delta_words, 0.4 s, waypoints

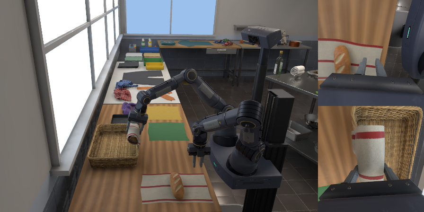R -135 760 1400, -27 96 -2, -96 -27 -7, 68. L 221 819 1154, 0 100 1, 100 0 8, 26. Base. Camera 905, 1 39 92, 100 -2 0

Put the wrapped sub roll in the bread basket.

R left 59 down 14 away 5 tipleft 5 close 3 L right 0
